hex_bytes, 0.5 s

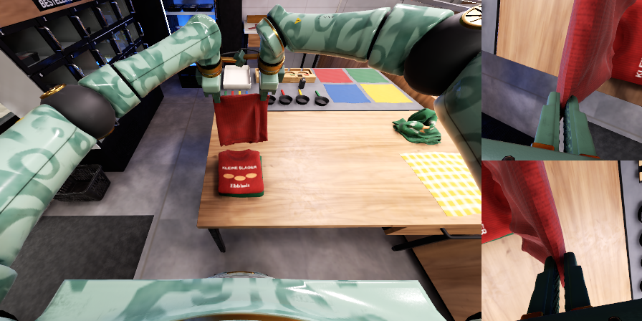R 78 297 522, 0 92 38, 1 -38 92, 7. L -83 306 521, 1 93 36, 1 36 -93, 6. Base. Head 0 52. Camera 1422, 0 78 62, 100 0 0

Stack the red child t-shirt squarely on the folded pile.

86988A9177E78187D4F547997859078307F77E3F58800800800800800
